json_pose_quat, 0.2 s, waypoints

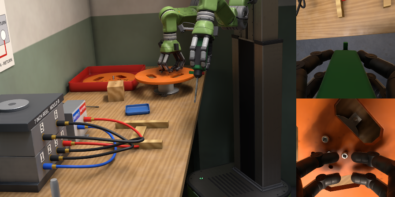R 319 -22 94, 3 6 -100, -97 -24 -5, 17, tips 19 -17 131, 18 16 131, -18 16 131, -18 -16 131. L 443 524 251, 31 28 -91, -56 -72 -42, 35, tips 19 25 146, 18 -26 146, -18 -25 146, -18 24 146. Base. Camera 1111 1886 617, -31 -90 -30, -93 35 -7
{"right": {"position": [0.319, -0.022, 0.094], "rotation": [0.035, -0.788, 0.615, 0.007], "gripper": 0.017, "thumb": [0.019, -0.017, 0.131], "index": [0.018, 0.016, 0.131], "middle": [-0.018, 0.016, 0.131], "ring": [-0.018, -0.016, 0.131]}, "left": {"position": [0.443, 0.524, 0.251], "rotation": [0.191, -0.920, 0.325, -0.103], "gripper": 0.035, "thumb": [0.019, 0.025, 0.146], "index": [0.018, -0.026, 0.146], "middle": [-0.018, -0.025, 0.146], "ring": [-0.018, 0.024, 0.146]}, "base": [0.000, 0.000, 0.000]}

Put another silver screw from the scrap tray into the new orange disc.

{"right": {"position": [0.332, -0.027, 0.111], "thumb": [0.019, -0.016, 0.131], "ring": [-0.018, -0.015, 0.131]}, "left": {"position": [0.443, 0.523, 0.252], "gripper": 0.021, "thumb": [0.018, -0.011, 0.128], "index": [0.022, 0.023, 0.117], "middle": [-0.014, 0.023, 0.117], "ring": [-0.014, -0.023, 0.117]}}
